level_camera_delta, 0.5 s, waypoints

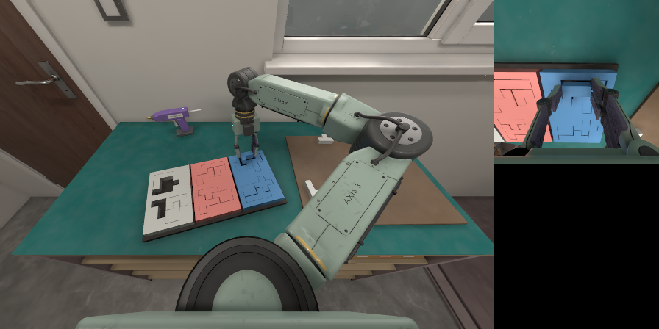R -3 450 441, 3 99 -11, 96 1 27, 49. Base. Head 0 50. Camera 516, 0 77 64, 100 0 0

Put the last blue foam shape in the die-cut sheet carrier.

R500508500507500501499 E501500
